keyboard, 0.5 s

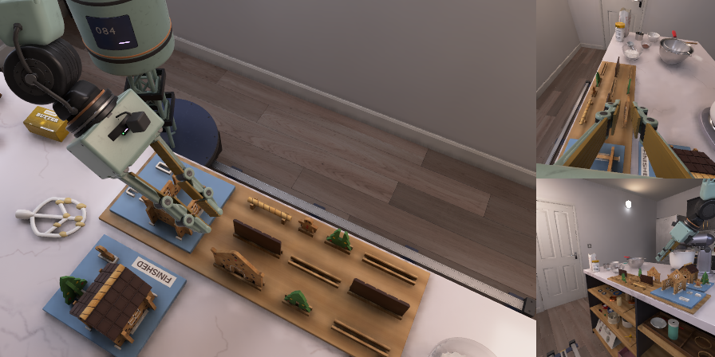R -119 694 379, 62 72 -32, -47 1 -88, 26. Base. Camera 892, 0 84 55, 100 0 0

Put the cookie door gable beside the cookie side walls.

> d44 f27 s32 j1
